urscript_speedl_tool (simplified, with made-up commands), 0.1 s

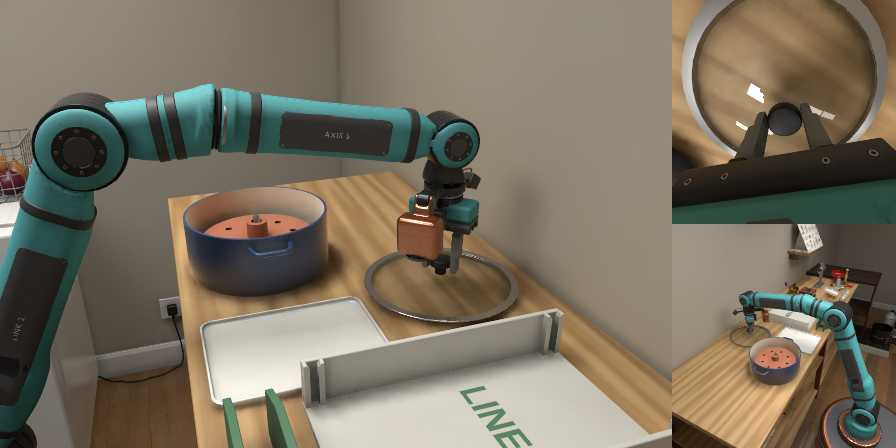R 175 474 926, 0 100 0, 86 0 -51, 41. Camera 1381, -1 39 92, 100 2 0

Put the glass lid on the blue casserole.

speedl(in_tool([0.001, 0.003, -0.003, 0.00, 0.00, 0.00]), a=5)
rq_move(188)
